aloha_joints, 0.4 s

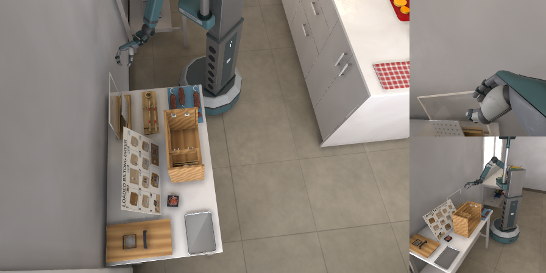R joints -84 47 105 -45 64, 92 696 1053, -47 73 -49, 78 60 15, 28, tips 15 25 125, 21 68 126, 4 68 125. Torso joints 736. Base. Camera -902 1224 2426, 24 -31 -92, -77 -63 1
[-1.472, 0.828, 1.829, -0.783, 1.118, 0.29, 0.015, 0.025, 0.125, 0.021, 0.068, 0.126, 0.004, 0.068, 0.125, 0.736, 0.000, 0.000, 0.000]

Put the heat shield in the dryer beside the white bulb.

[-1.474, 1.084, 1.618, -0.810, 1.200, 0.15, 0.015, 0.034, 0.123, 0.021, 0.059, 0.125, 0.004, 0.061, 0.124, 0.736, 0.000, 0.000, 0.000]
